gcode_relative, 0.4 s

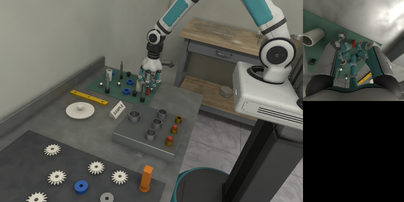R 545 -83 73, 0 0 -100, 55 84 0, 23, tips 0 -20 147, 19 -6 146, 11 16 146, -12 16 147, -19 -6 146. Base. Camera 329 923 638, 15 -82 -54, -95 -27 15

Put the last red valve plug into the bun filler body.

G91 G1 X0.3 Y0.4 Z-26.6 A0.0 B-0.2 C0.0 S24.0
